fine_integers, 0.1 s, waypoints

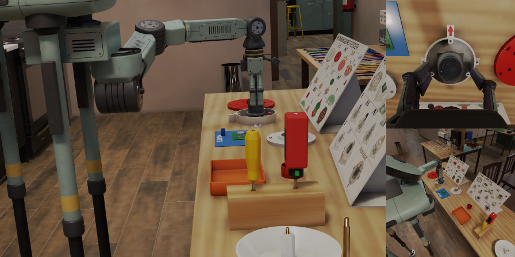R 607 488 879, 0 0 -100, -1 100 0, 86. Base. Camera 490 -1420 1291, -5 96 -26, 100 4 -6
60676,48790,87934,123,-31412,-35,8648,0,0,0

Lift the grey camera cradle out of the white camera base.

60676,48790,84434,103,-31426,-36,8650,17,-31,1
